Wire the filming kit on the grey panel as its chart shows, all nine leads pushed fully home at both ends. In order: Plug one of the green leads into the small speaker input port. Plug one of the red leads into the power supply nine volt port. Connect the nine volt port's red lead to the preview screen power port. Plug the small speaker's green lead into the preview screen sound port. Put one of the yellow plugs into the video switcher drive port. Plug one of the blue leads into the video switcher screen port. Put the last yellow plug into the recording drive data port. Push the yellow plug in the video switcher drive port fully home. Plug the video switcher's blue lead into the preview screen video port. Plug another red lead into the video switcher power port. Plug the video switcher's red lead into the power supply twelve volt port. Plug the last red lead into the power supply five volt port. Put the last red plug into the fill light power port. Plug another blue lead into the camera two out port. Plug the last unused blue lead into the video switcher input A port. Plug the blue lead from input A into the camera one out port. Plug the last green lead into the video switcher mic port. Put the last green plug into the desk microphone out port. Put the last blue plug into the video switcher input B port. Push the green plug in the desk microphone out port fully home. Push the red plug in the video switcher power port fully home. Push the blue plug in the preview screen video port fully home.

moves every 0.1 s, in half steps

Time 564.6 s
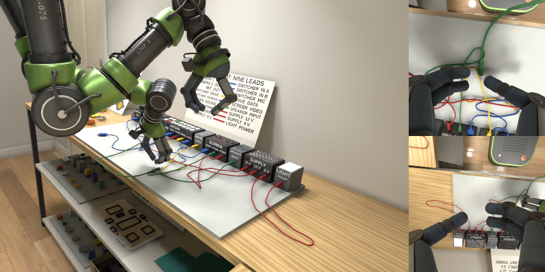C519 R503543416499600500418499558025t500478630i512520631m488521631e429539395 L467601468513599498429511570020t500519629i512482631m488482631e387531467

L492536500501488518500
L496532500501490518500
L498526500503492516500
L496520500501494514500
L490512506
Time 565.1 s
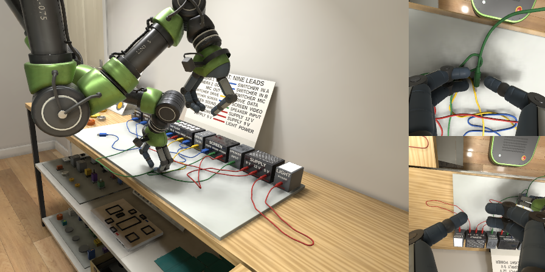C519 R503543416499600500418499558025t500478630i512520631m488521631e429539395 L467607468502600500424502564020t500519629i512482631m488482631e397526466

L484504511
L479500515
L475498517
L473500519
L473500519
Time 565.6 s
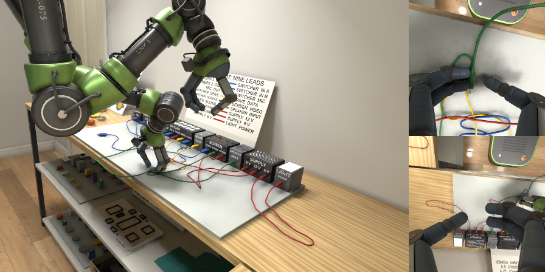C519 R503543416499600500418499558025t500478630i512520631m488521631e429539395 L463608471500600499423500564020t500519629i512482631m488482631e394527467

L475500519
L477500517
L486502509
L494504502
L500504498
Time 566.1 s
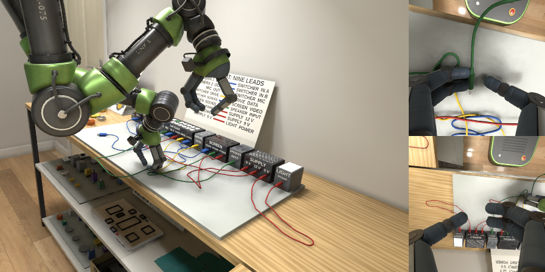C519 R503543416499600500418499558025t500478630i512520631m488521631e429539395 L460608473500600499423500564020t500519629i512482631m488481631e390529468

Lm500501500
hold
hold
hold
L502500498502502500500
L504502496502504500500
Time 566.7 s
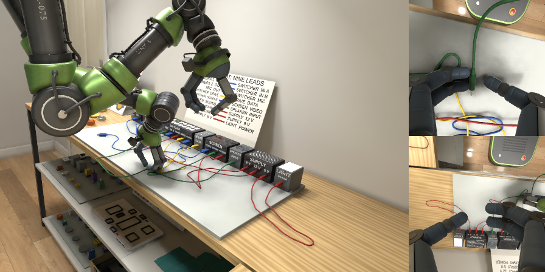C519 R503543416499600500418499558025t500478630i512520631m488521631e429539395 L461609473500600500423500564020t500519629i512482631m488482631e391529468

L506504494
L504504496
hold
L500504500
hold
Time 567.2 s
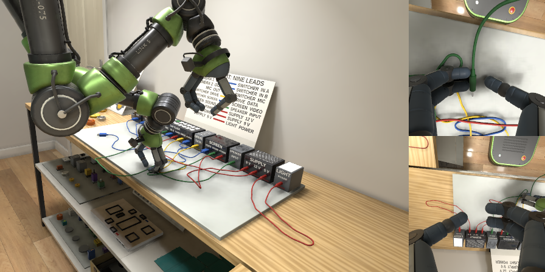C519 R503543416499600500418499558025t500478630i512520631m488521631e429539395 L461609473499600501424499565020t500520629i512482631m488482631e393528468

hold
Lt500500501
L502500498
L504496496t500499501
L506494494i500499500
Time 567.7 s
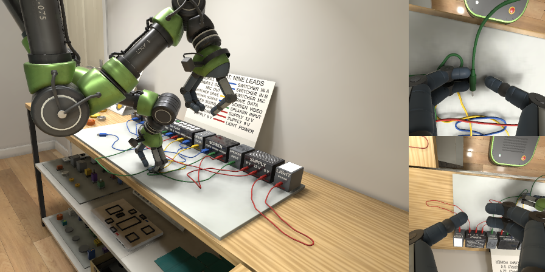C519 R503543416499600500418499558025t500478630i512520631m488521631e429539395 L462609472499600501424499565020t500520630i512482631m488482631e393528468

L508496494t500499501
L506500494
L502504496
L498506498t500500499
hold
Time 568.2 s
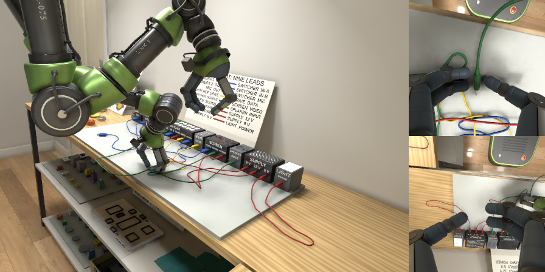C519 R503543416499600500418499558025t500478630i512520631m488521631e429539395 L463609472500600501424500565020t500519630i512482630m488482631e394527467

Li500500501
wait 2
Lt500495500i500504501m500505500
hold
Li500504501m500505500
Lt500495501i500499501m500505500
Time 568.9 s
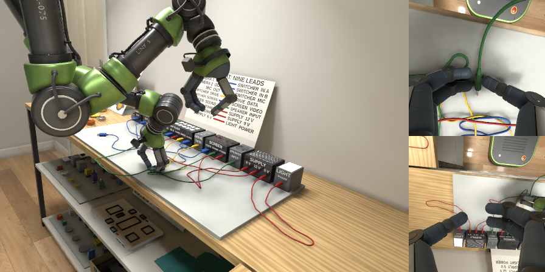C519 R503543416499600500418499558025t500478630i512520631m488521631e429539395 L463609471500600500424500565013t500515629i512485630m488487631e395527467

Lt500495500m500505500
Lt500495500m500505500
Lt500499499m500501499
Lt500494496i500506498m500505497
Lt500488491i500511495m500510494
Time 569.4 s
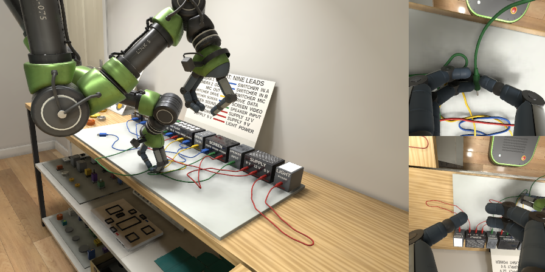C519 R503543416499600500418499558025t500478630i512520631m488521631e429539395 L463609471500600500424500565007t500511629i512484630m488490630e394527467

Lt500485489i500514494m500513493
L494500502t500488492i500512495m500512493
L492494504500502496500
L492486504500504492500t500488492i500512494m500513492
L492478502498506488500i500512494
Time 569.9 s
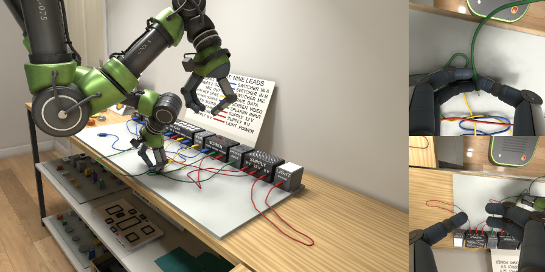C519 R503543416499600500418499558025t500478630i512520631m488521631e429540395 L463609472501600500425501566002t500508626i512486630m488491630e393528467

L496468500499508486500
L496460500499510482500
L496454500499510480500
L494454500499510478500
L494462500499508482500
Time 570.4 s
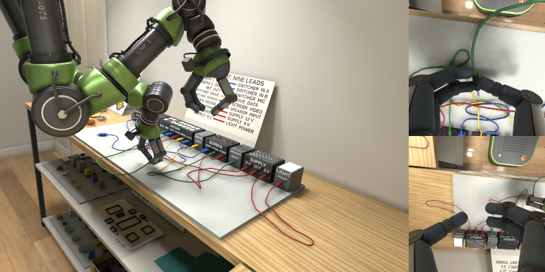C519 R503543416499600500418499558025t500478630i512520631m488521631e429539395 L463601472513599499429510570002t500508626i512486630m488491630e383533468

hold
L496486500
L498494500
hold
hold
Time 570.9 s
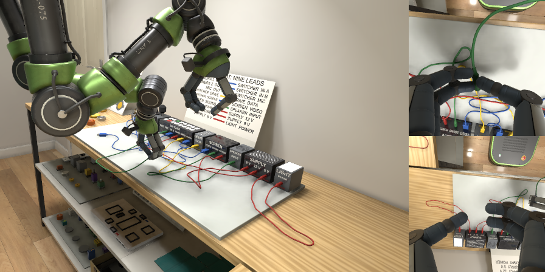C519 R503543416499600500418499558025t500478630i512520631m488521631e429539395 L463598472518598498432514572002t500508626i512486630m488491630e379534468

hold
L489498518
L481496535
L468494561
L459490579
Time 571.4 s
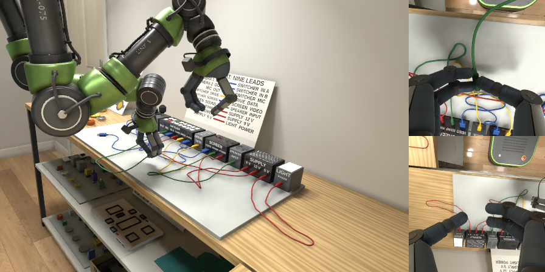C519 R503543416499600500418499558025t500478630i512520631m488521631e429539395 L461598476518598498432514572002t500508626i512486630m488491630e377535470

L448488598502500504500
L442484614502498506500
L437484628504496510500
L433484634504494512500
L433482638503494514500
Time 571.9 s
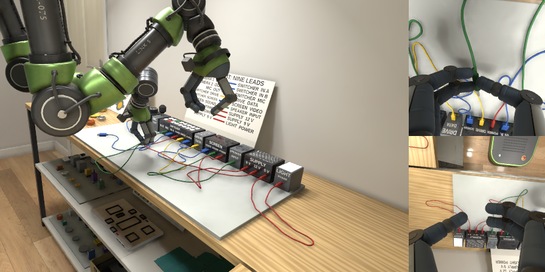C519 R503543416499600500418499558025t500478630i512520631m488521631e429539395 L451595497514599499430511571002t500508626i512486630m488491630e370537474

L431482640501492516500
L431482640501492518500
L433484640501492518500
L443486638501500514500
L455492636504510510500
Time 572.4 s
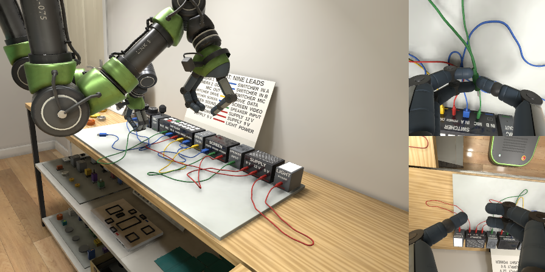C519 R503543416499600500418499558025t500478630i512520631m488521631e429539395 L438592525503600499426503568002t500508626i512486630m488491630e369537480

L471500635504522506500
L483512629504532502500
L492524622504536500500
L498532612504536498500
L502538596504532498500
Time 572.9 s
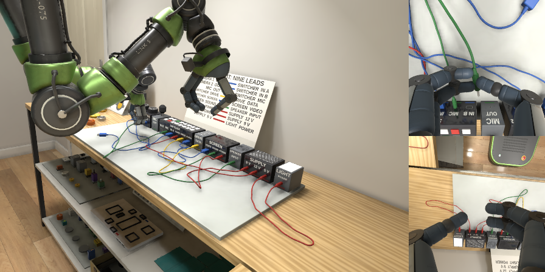C519 R503543416499600500418499558025t500478630i512520631m488521631e429539395 L434595549501600500440501580002t500508626i512486630m488491630e372535488

L507540580504526496500
L514542563504518498500
L520540547
L521534535502506498500
L519526525
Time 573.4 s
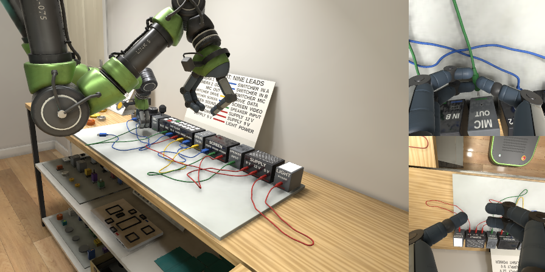C519 R503543417499600500418499558025t500478630i512520631m488521631e429539395 L437603562501600501450500587002t500508626i512486630m488491630e377532494

L513516515
hold
hold
hold
hold
hold
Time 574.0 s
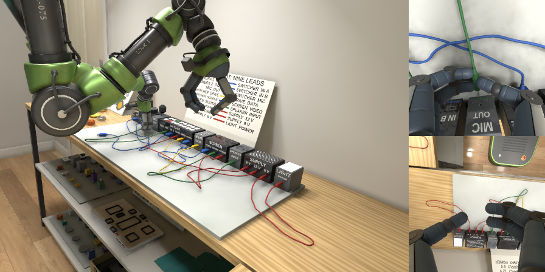C519 R503543416499600500418499558025t500478630i512520631m488521631e429539395 L439605564502600501451500587002t500508626i512486630m488491630e379531496

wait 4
L504500504500498500500
L510500508502496502500
L513498515
L515498515
L515498515
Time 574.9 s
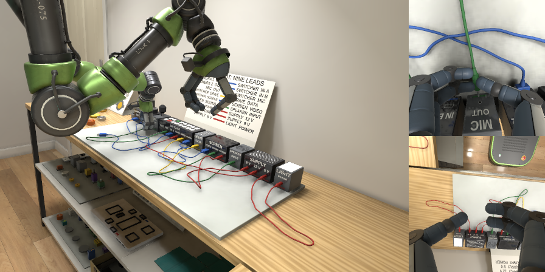C519 R503543416499600500418499558025t500478630i512520631m488521631e429539395 L441605566501600502449499586002t500508626i512486630m488491630e382529498

L512498512
L510498510
L508496508
L508496508
L508496508
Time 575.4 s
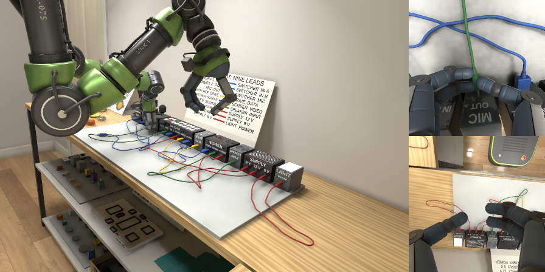C519 R503543416499600500418499558025t500478630i512520631m488521631e429539395 L443605568501600502449499586002t500508626i512486630m488491630e385527501

L508496508
L510494510500500498500
L510494510
L512494510
L512494510
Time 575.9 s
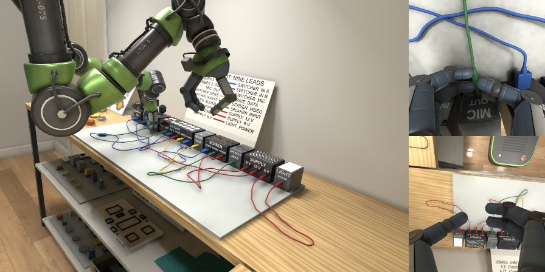C519 R503543416499600500418499558025t500478630i512520631m488521631e429539395 L444605570501600502449499586002t500508626i512487630m488491631e387525502

L512492510
L514492513
L517494515
L517494517
L519494517
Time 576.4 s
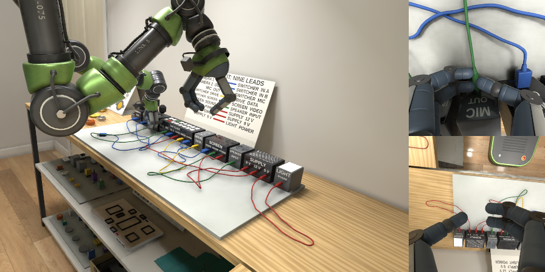C519 R503543416499600500418499558025t500478630i512520631m488521631e429539395 L445605570501600501449499586002t500508626i512486630m488490631e389524504

L519492517
L519490517
hold
L515490515
L508492508
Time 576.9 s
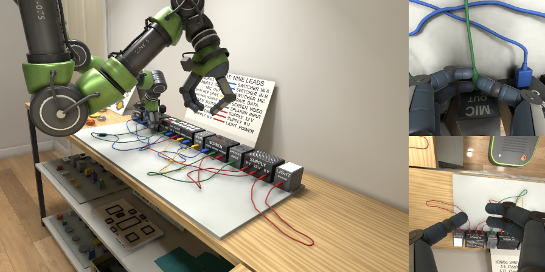C519 R503543416499600500418499558025t500478630i512520631m488521631e429539395 L445605571501600502448499585002t500508626i512486630m488490631e389523504

L502492500
L498494498
L496494496
L496494496
hold
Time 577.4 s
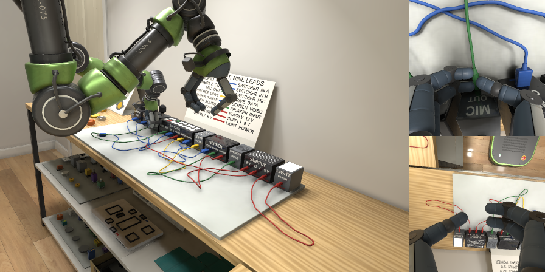C519 R503543417499600500418499558025t500478630i512520631m488521631e429539395 L445605571502600502448499586002t500508627i512487630m488490631e387525503

hold
hold
hold
Lt500490494i500509496m500510494
L498496498t500497498i500503499m500504498
Lt500501500i500499500m500499500
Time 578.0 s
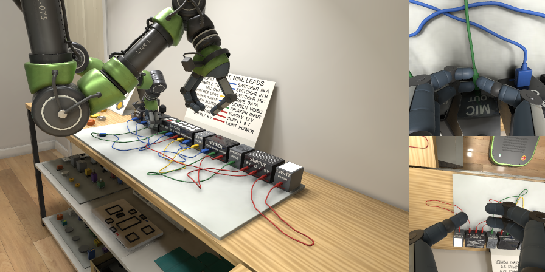C519 R503543417499600500418499558025t500478630i512520631m488521631e429539395 L445605571502600502449499586002t500508627i512487630m488490631e387525503

Lt500502500i500498500m500498500
Lt500504500i500496500m500497500
L500500500t500505500i500495500m500495500
Lt500508501i500497500m500494499
Lt500508502i500500501
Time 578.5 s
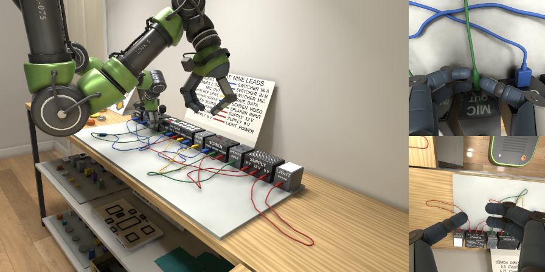C519 R503543416499600500418499558025t500478630i512520631m488521631e429539394 L445605570502600502449499586013t500513627i512482630m488485631e387525503

Lt500508503
Li500501500m500499500
L498494500t500509501i500496499m500495500
L492480494t500509500i500495499m500495500
L483462485t500508500i500495500
